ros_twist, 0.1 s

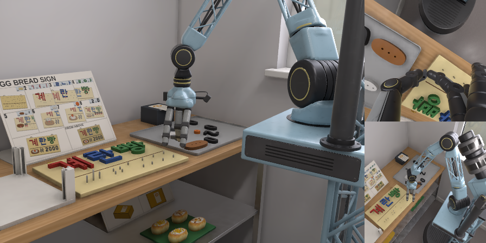R 524 4 83, 0 -1 -100, -40 92 -1, 8, tips 0 -18 176, 30 114 166, 0 14 178, -30 110 168. Camera -266 1140 490, 55 -80 -25, -82 -58 3

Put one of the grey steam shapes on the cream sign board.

twist: {linear: {x: 0.029, y: 0.272, z: 0.001}, angular: {x: 0.00, y: 0.00, z: 0.00}}
gripper: {position: 0.000}
thumb: {thumb_x: 0.000, thumb_y: 0.000, thumb_z: 0.000}
index: {index_x: 0.000, index_y: 0.000, index_z: 0.000}
middle: {middle_x: 0.000, middle_y: 0.000, middle_z: 0.000}
ring: {ring_x: 0.000, ring_y: 0.000, ring_z: 0.000}
